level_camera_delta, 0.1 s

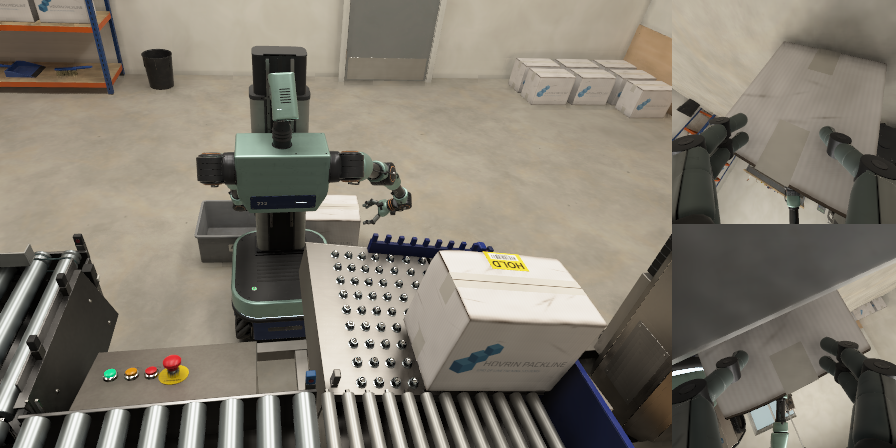R -166 1397 1840, 87 42 26, -9 -38 92, 79, tips 0 -48 145, 12 47 147, -12 47 147. L 244 1397 1870, -70 64 32, -6 40 -91, 79, tips 0 48 146, 12 -48 146, -12 -48 147. Camera 1613, 4 62 79, 100 -7 0

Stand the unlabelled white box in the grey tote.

R504500501500499499501t500500500i500500500m500500500 L495500501500500500501t500500500i500500500m500500500
